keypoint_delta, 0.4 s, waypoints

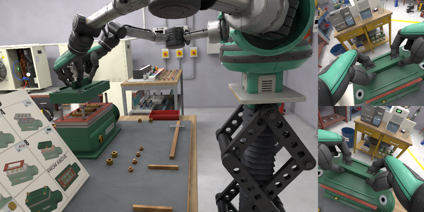R -282 114 862, -8 93 -35, -99 -3 15, 7, tips 15 36 124, 24 59 125, 7 59 125, -10 42 56, -22 41 51. L -296 115 774, 3 93 36, 99 3 -16, 7, tips 15 -35 124, 24 -57 126, 6 -57 125, -10 -43 56, -22 -42 51. Base. Camera 374, -2 27 96, 100 6 0

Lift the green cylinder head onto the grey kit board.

R652498548491501502505501499t507542473i495475488m498479487r500500500l500500500 L651499545492499502506499500t507456473i494524487m499523486r500500500l500500500 B500500500
